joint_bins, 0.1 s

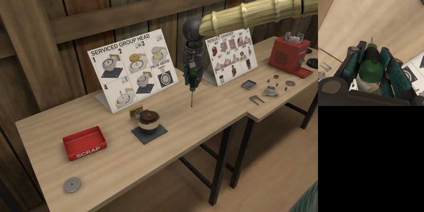R joints 117 26 55 91 -74 -71 -77, 835 -104 174, 11 -11 -99, 73 68 0, 30. Torso joints 654. Camera 78 317 704, 74 -26 -62, -34 -94 -2

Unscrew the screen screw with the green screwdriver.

131 126 129 127 132 125 129 48 128
